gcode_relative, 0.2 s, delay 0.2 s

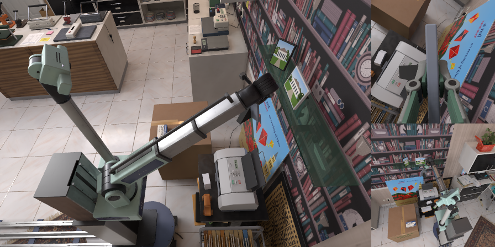R 717 285 1392, -7 53 -84, 82 51 26, 11. Base. Camera 490 -423 2116, -7 63 -77, 100 0 -10

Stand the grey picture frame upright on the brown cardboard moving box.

G91 G1 X-25.1 Y33.4 Z-39.8 A0.0 B0.2 C8.1 S0.2
